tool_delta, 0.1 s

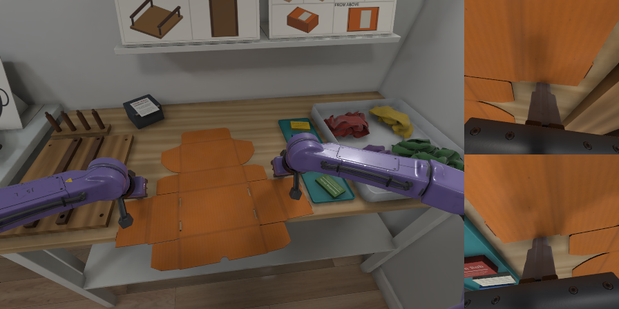R 159 562 459, -7 90 42, -99 0 -16, 0. L -282 562 379, -6 90 43, -99 0 -12, 0. Base. Head -7 46. Camera 1398, 0 72 70, 100 0 0

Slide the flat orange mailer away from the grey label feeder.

R524498490502501504500 L502500501500501500500 B500500500 E499500
